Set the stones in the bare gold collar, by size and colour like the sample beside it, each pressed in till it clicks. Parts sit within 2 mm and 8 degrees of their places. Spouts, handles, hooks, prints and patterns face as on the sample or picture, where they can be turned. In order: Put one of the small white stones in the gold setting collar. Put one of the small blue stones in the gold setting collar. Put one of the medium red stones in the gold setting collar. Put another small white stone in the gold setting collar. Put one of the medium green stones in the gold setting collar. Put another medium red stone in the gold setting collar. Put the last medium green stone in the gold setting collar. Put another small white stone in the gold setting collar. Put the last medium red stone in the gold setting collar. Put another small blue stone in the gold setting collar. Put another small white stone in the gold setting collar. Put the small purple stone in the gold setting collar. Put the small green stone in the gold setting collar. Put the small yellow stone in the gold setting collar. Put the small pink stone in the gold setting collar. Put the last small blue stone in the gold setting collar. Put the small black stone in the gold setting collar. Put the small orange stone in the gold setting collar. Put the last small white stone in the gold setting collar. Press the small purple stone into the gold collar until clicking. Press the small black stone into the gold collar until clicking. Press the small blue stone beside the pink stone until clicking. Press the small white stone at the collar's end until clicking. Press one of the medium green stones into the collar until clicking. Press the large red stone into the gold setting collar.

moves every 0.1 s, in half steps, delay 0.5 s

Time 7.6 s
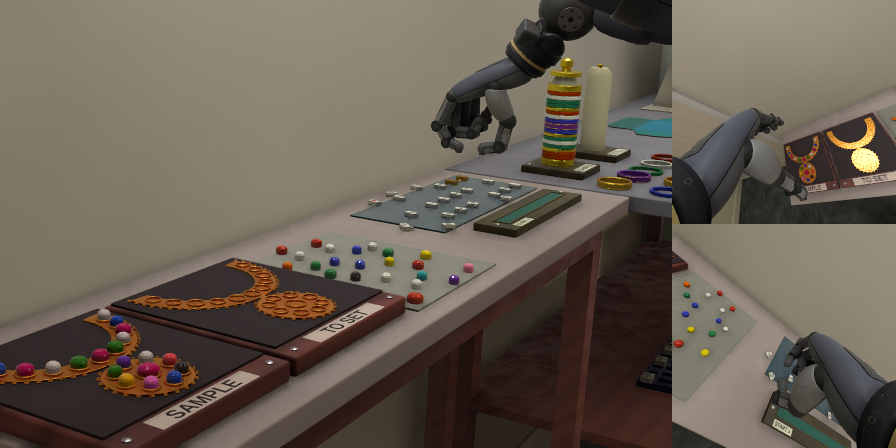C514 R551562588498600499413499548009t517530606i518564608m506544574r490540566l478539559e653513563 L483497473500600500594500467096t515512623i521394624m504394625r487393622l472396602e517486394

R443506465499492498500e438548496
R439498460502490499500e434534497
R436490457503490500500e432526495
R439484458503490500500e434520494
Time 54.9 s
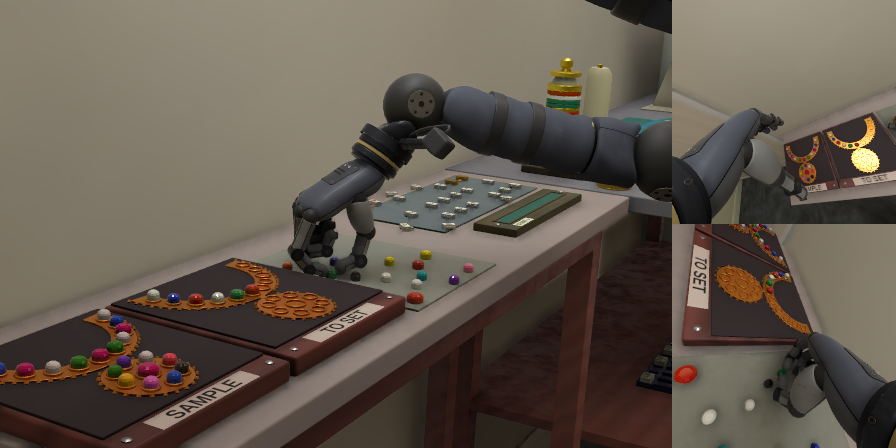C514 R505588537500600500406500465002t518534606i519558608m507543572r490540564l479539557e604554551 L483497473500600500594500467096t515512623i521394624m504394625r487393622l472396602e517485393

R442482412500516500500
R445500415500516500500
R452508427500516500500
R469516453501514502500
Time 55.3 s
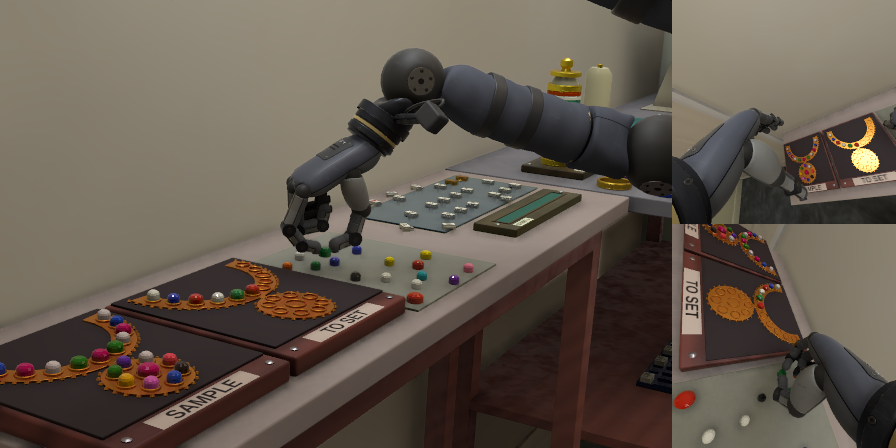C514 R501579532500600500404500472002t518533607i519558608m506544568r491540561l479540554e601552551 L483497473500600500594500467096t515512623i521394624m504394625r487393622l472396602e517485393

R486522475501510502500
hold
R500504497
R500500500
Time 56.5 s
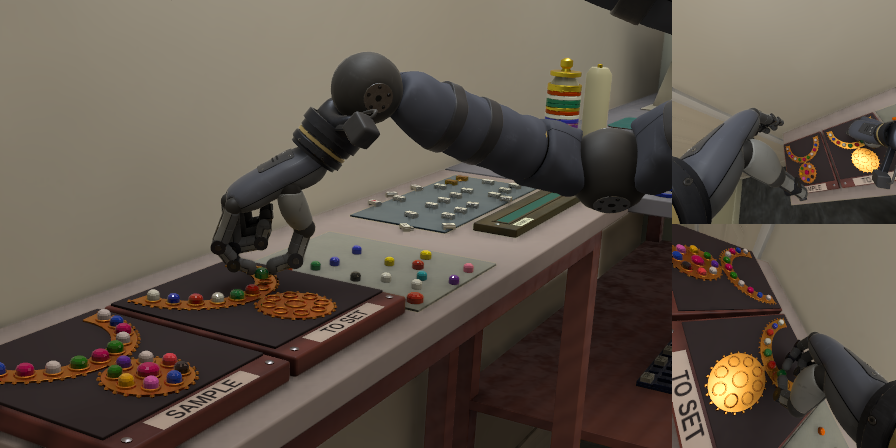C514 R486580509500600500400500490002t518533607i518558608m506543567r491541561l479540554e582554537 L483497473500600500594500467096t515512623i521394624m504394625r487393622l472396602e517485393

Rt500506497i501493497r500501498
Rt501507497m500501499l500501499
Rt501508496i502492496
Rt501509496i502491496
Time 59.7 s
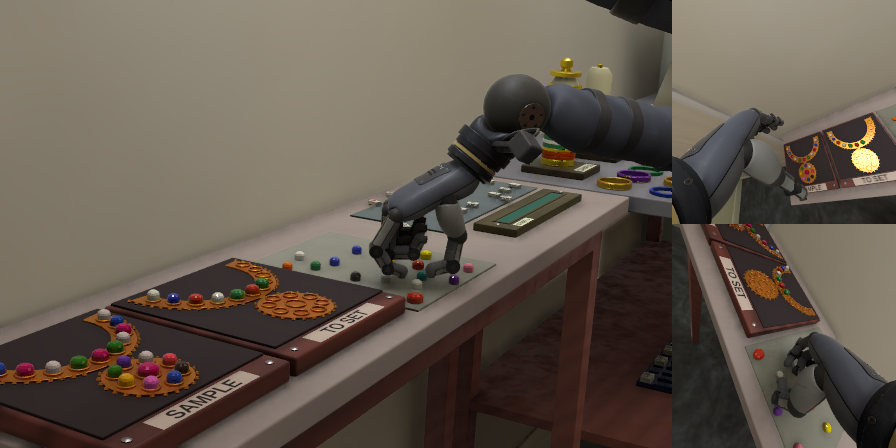C514 R529586530500600500401500490009t518529606i518564608m506543574r490540566l478539559e628550558 L483497473500600500594500467096t515512623i521394624m504394625r487393622l472396602e517485393

Ri501495500
Rt500501500i500495500
Rt500501500i500495500
Rt500499499i500499499
Rt500502498i500498498m500500498r500500498l501501499
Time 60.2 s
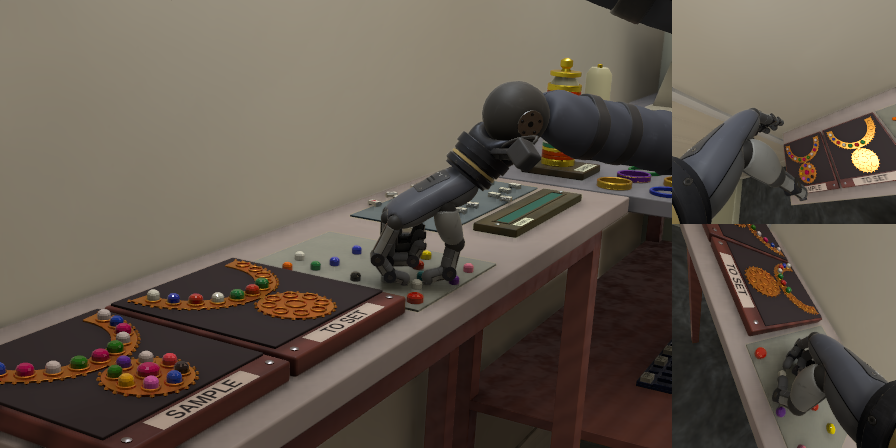C514 R529588530500600500400500490003t518533606i518560608m506543574r490540566l478539559e628551557 L483497473500600500594500467096t515512623i521394624m504394625r487393622l472396602e517485393

Rm500500497r500500497l501501497
Rt501505498i501496498m500500497
R500496500i501495498m500500497r500500497
R496480498m500500497r500500497l500500498
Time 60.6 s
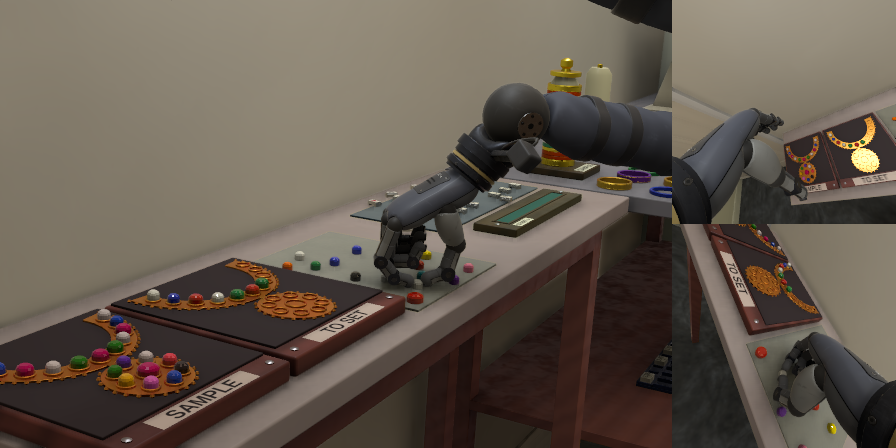C514 R529588530500600500400500490001t518534607i518556609m506543574r490540566l478539559e628551557 L483497473500600500594500467096t515512623i521394624m504394625r487393622l472396602e517485393

R489460496t500504498m500500497l500500498
R463448485m500500497r500500497l500501498
R435448474
R413464467m500500497r500501497l500501498
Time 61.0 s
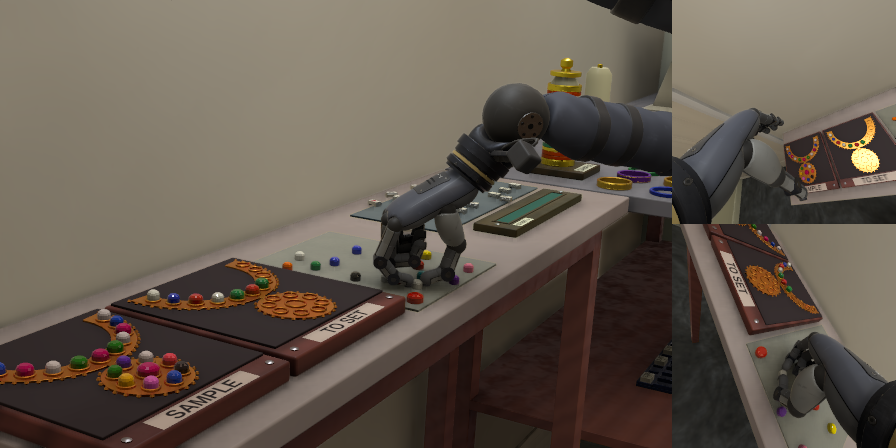C514 R529589530500600500400500490001t518534606i519557608m507543571r490540563l479540557e628551557 L483497473500600500594500467096t515512623i521394624m504394625r487393622l472396602e517485393

R403480465
R402492464
R405498464m500501498r500501498l500501498
R412504466
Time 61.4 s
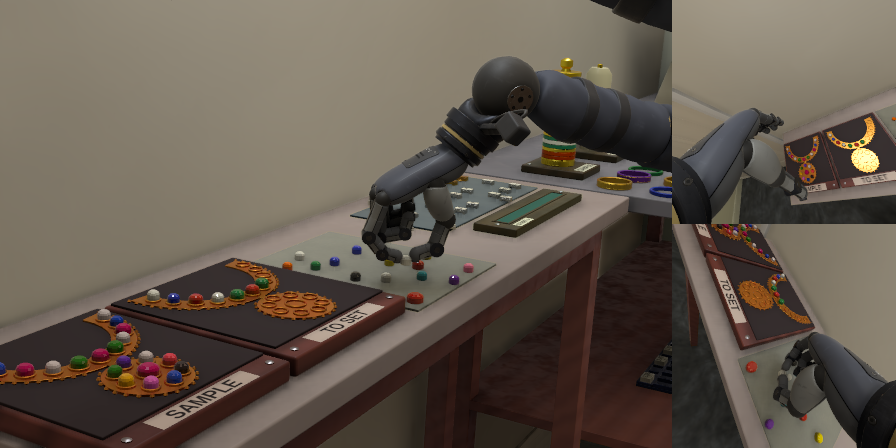C514 R523580527499600500401499490001t518534606i519557608m507543567r490540560l479540554e623551557 L483497473500600500594500467096t515512623i521394624m504394625r487393622l472396602e516485393

R421510471
R447518482m500501499r499502499
R474522491
R490514498
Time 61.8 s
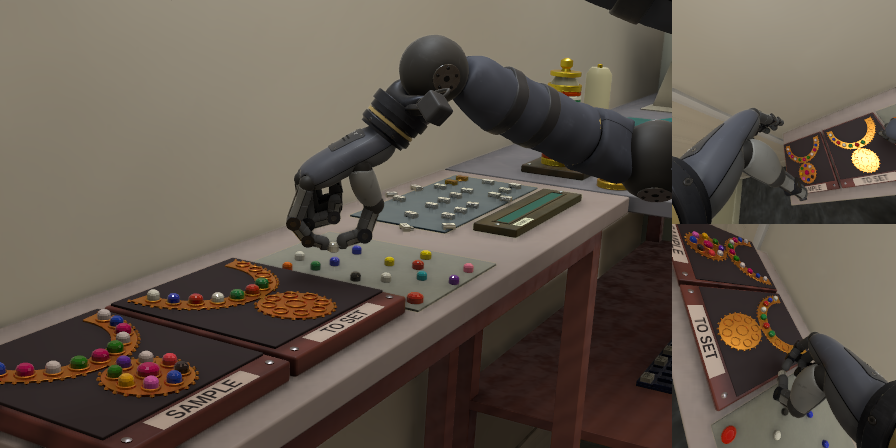C514 R502576520500600500401500490001t518534606i519557608m507543565r490541557l478541553e600554549 L483497473500600500594500467096t515512623i521394624m504394625r487393622l472396602e517485393

hold
hold
hold
R501510502t500506498i501494497
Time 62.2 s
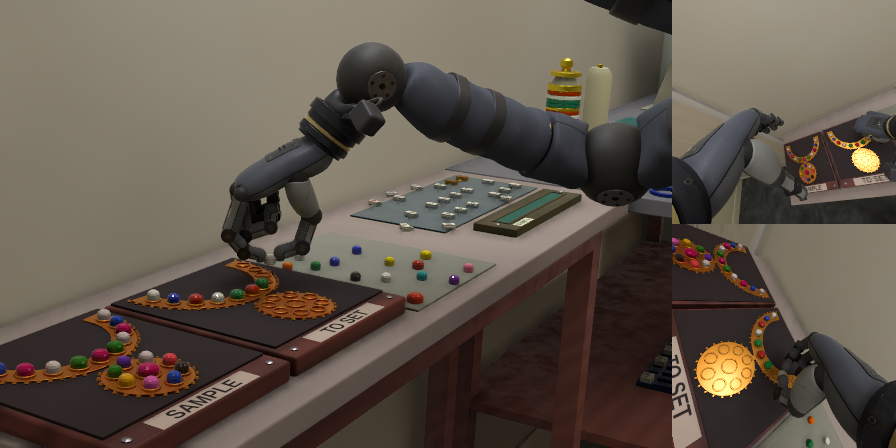C514 R487579514500600500401500490002t518534606i519557608m507545563r490542556l478542551e585553540 L483497473500600500594500467096t515512623i521394624m504394625r487393622l472396602e517485393

R503518500t501509496i502491495r500500501
R503518500
R500514500t501510495i502490495
R500514500i501490494
R500514497r500500499
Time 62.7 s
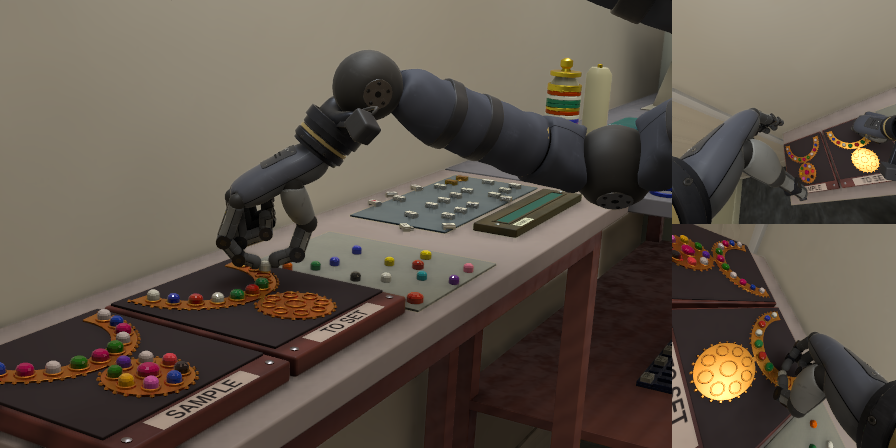C514 R487580514500600500401500490002t518534606i519557608m507545563r490543556l478542551e584554539 L483497473500600500594500467096t515512623i521394624m504394625r487393622l472396602e517485393

R502516499
hold
R500514500
hold
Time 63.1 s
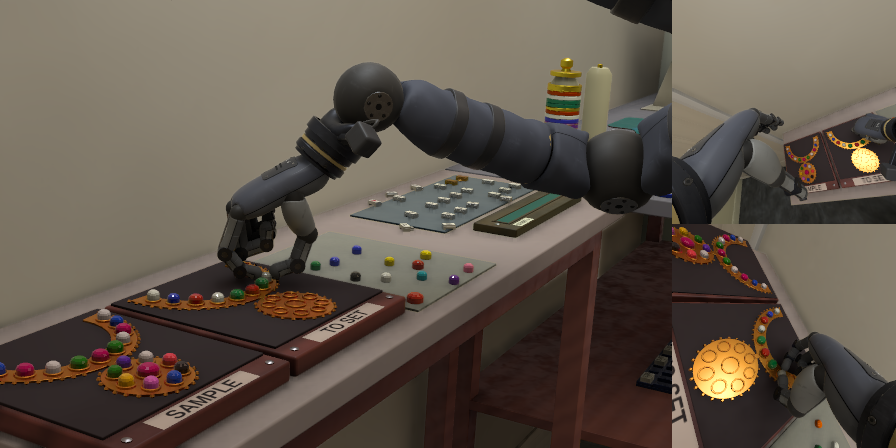C514 R487583514499600500400499490002t518534606i520556608m507545563r490543556l478542551e585555539 L483497473500600500594500467096t515512623i521394624m504394625r487393622l472396602e517485393

Rt501508497i501492496
R500510500t500503499i500497499
R500506500t500499500i500501500
R500504500t500497500i500502500
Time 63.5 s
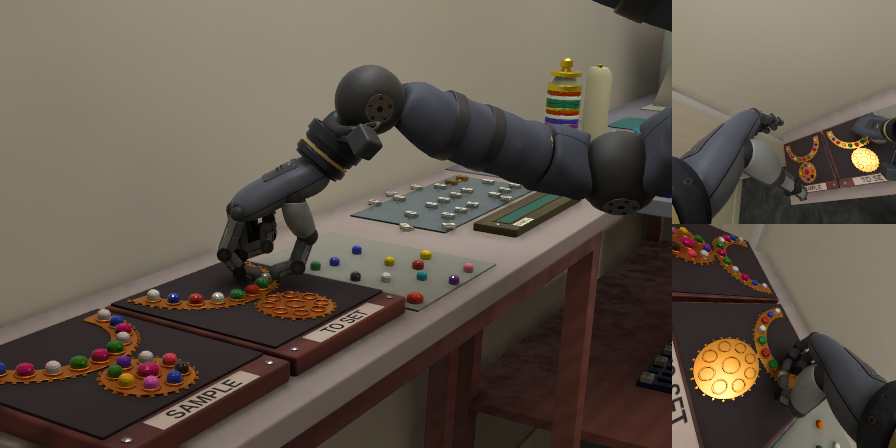C514 R487583514499600500401499490002t517534606i519557608m507545563r490543556l478542551e585555539 L484497473500600500594500467096t515512623i521394624m504394625r487393622l472396602e516485393

R500502500t500496502i500504500
R500500500t500495502i500505500
R500496500t500495501i499508500m500499505r500498504l500498504
R500486500t500497499i499505500m500499506r500499504l500499503
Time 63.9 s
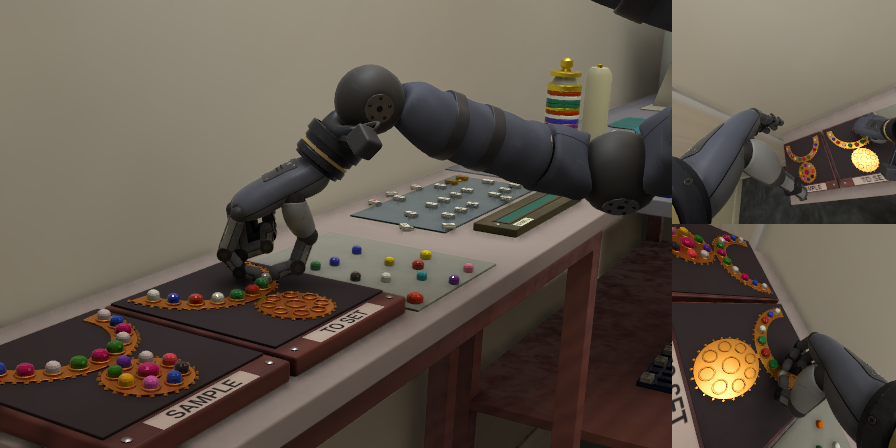C514 R487583514499600500400499490002t517534606i518557608m507545563r490543556l478542551e585555539 L483497473500600500594500467096t515512623i521394624m504394625r487393622l472396602e516485393

R504476502m500500506r500498507l501498506
R520472514t501501499m500500506e513486521
R536472529m500499505r500500504l500500503e530486535
R556480546m500499504r500500502l500500502
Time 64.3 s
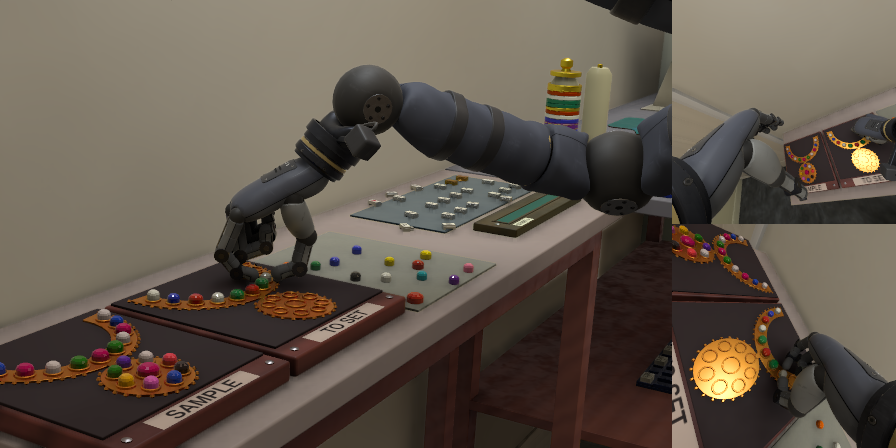C514 R487583514500600500400500490007t517531607i519560608m507545563r490543556l478542551e585555539 L483497473500600500594500467096t515512623i521394624m504394625r487393622l472396602e517485393

R571490554r500500502l500500502
R575496559
R575498559r500500502
R575502559
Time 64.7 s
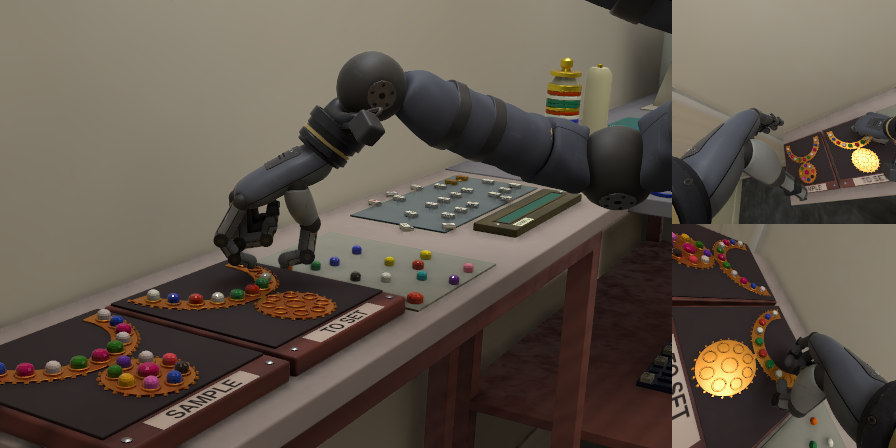C514 R488579515500600500401500490012t517528606i518565608m507544570r490541562l478540556e586554541 L483497473500600500594500467096t515512623i521394624m504394625r487393622l472396602e517485393

R575504559
R575508559
R574514557
R563526551
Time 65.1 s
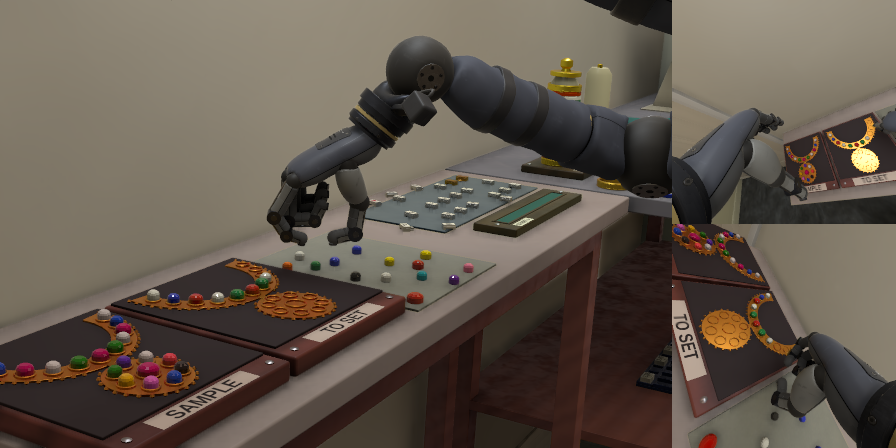C514 R503576527499600500400499490010t518529606i518565608m507543574r490541565l478540559e600552550 L483497473500600500594500467096t515512623i521394624m504394625r487393622l472396602e517485393

R548536540
R527536522
R509528508
R503516503
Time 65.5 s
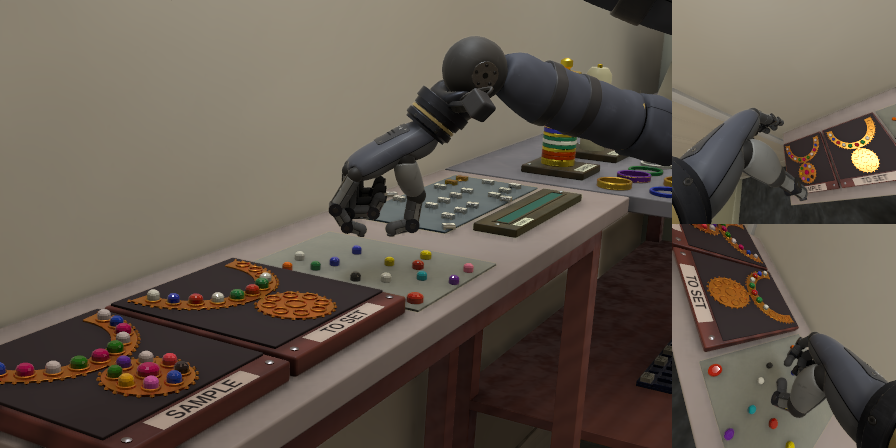C514 R520577540499600500400499490010t518529606i518565608m507543574r490541566l478540559e620548558 L483497473500600500594500467096t515512623i521394624m504394625r487393622l472396602e517485393

hold
hold
hold
R499510498t500505500i501495500
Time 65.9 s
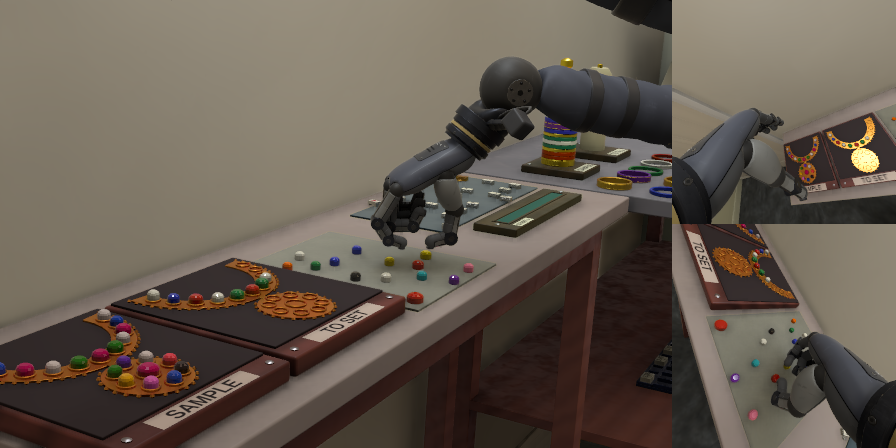C514 R530583548499600500400499490010t518529606i518565608m507543574r490541566l478540559e633544560 L483497473500600500594500467096t515512623i521394624m504394625r487393622l472396602e517485393

R499518498
R502514499
Ri500495500
Rt500501500i500495500
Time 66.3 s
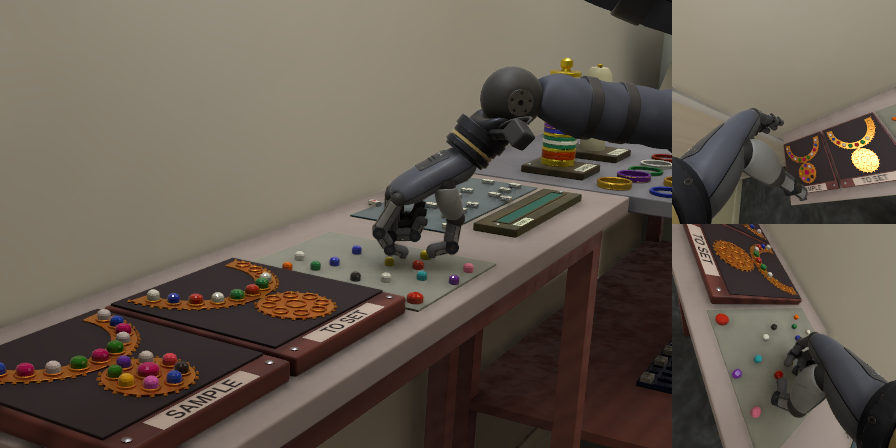C514 R531586549500600500400500490010t518529606i518565608m507543574r490541566l478540559e634544560 L483497473500600500594500467096t515512623i521394624m504394625r487393622l472396602e517485393

Rt500501500i500495500
Rt500499499i500499499
Rt500502498i500498498m500500498r500500497l501500498
Rm500500497
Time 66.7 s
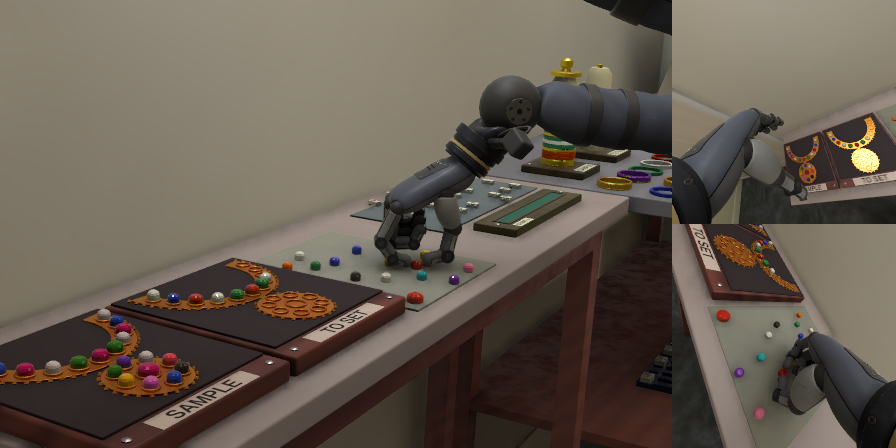C514 R531589549500600500400500490003t518533606i519560608m507543574r490541566l478540559e634545560 L483497473500600500594500467096t515512623i521394624m504394625r487393622l472396602e517485393

Rt501505498i501496498m500500497r500500497l501500497
R500498500i501495498m500500497r500500497
R496482498m500500497r500500497l501500498
R490462495500502500500t500504498m500500497r500500497l500500498
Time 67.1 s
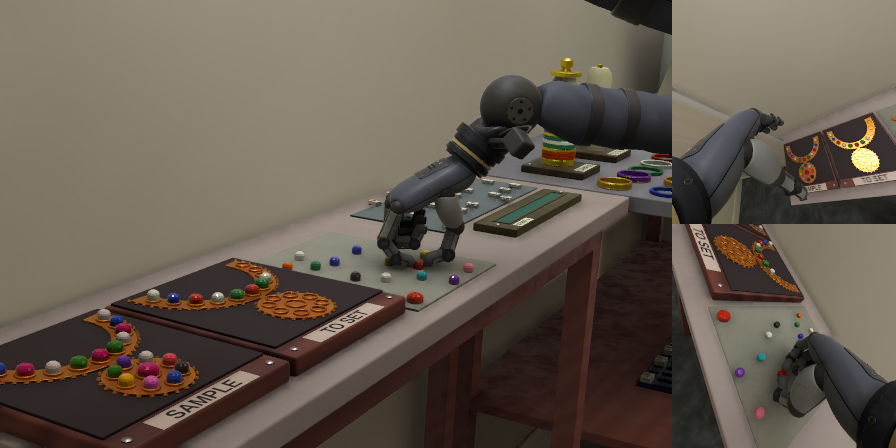C514 R531588549500600500400500490003t518533606i518557608m507543574r490541566l478540559e634545560 L483497473500600500594500467096t515512623i521394624m504394625r487393622l472396602e517485393

R469450479m500500497r500500497l500500498
R443450462500502500500
R425462451500504500500m500500497r500501497l500501498
R419478446
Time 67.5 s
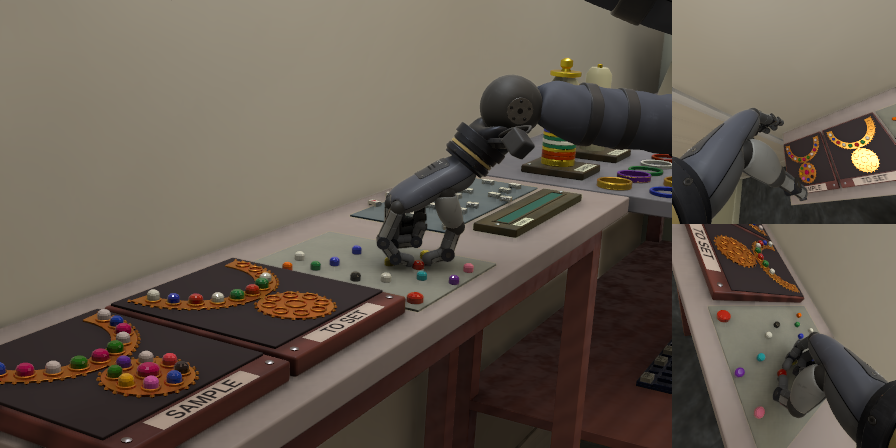C514 R531588549500600500400500490002t518534606i519558608m507544570r490541562l479540556e634545560 L483497473500600500594500467096t515512623i521394624m504394625r487393622l472396602e517485393

R417490445500502500500
R417496445500504500500m500501498r500501498l500501498
R417498445
R419500446501502502500
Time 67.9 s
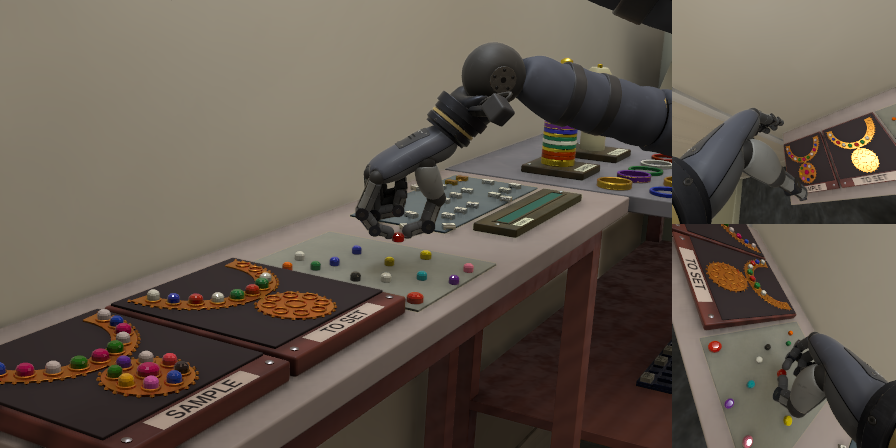C514 R522578543499600500400499492002t518534606i519558608m507544567r490540559l479540554e625547559 L483497473500600500594500467096t515512623i521394624m504394625r487393622l472396602e517485393

R424506450501504502500
R435512456
R457516472
R477516486
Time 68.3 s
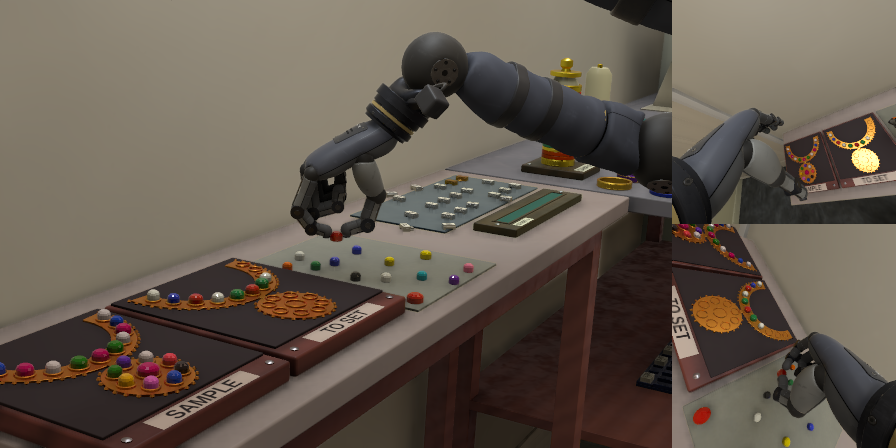C514 R503576531500600500400500494002t518534606i519558608m507544564r490542557l478541552e604552552 L483497473500600500594500467096t515512623i521394624m504394625r487393622l472396602e517485393

R493512495500502500500
hold
hold
R500500500
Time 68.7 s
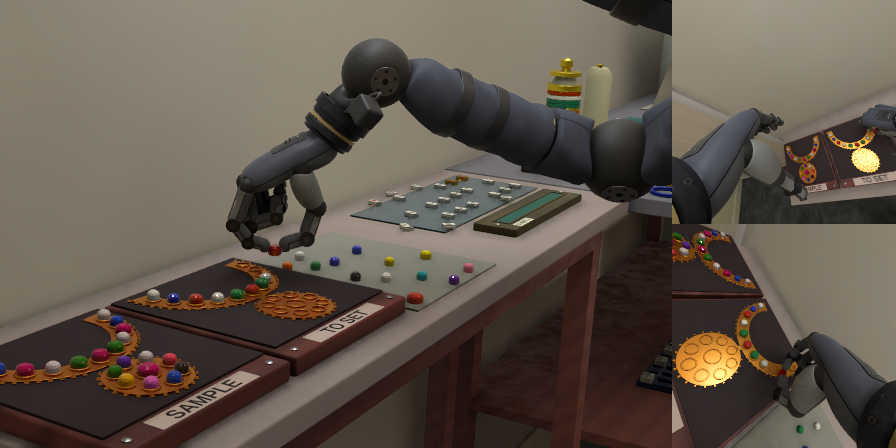C514 R488578520500600500400500496003t518534606i519558608m507545563r490542556l478541551e587552542 L483497473500600500594500467096t515512623i521394624m504394625r487393622l472396602e517485393

R500502500
R500510500
R501516502
R500516500
R500512500
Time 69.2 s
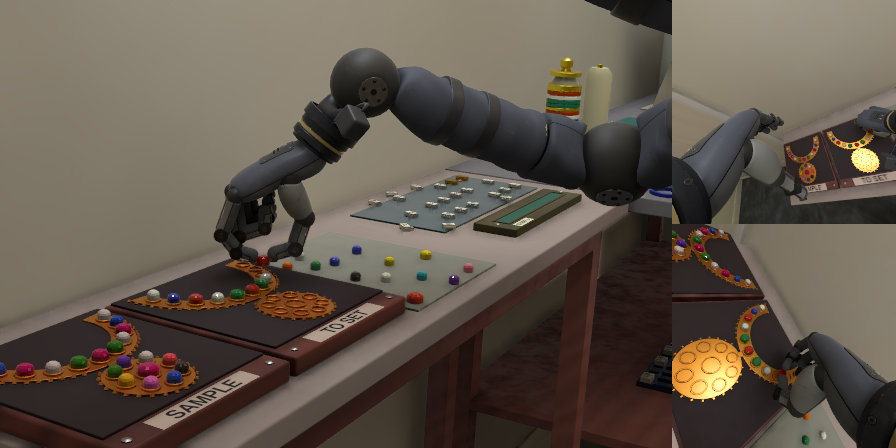C514 R486580520500600500400500497003t518534606i519558608m507545563r490542556l478541551e584553540 L483497473500600500594500467096t515512623i521394624m504394625r487393622l472396602e517485393

R500512500
R500514500
R500514500500500500500
hold
